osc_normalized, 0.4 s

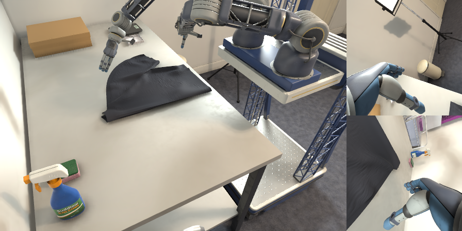R 817 -404 133, 42 -18 -89, 46 89 4, 81, tips 13 -11 103, 18 90 104, 4 90 105, -11 90 102. L 375 -451 145, 0 -31 -95, 50 82 -27, 81, tips 13 10 103, 18 -89 104, 3 -89 105, -10 -90 102. Camera 995 674 743, -33 -66 -67, -89 45 -1

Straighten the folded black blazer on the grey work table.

done
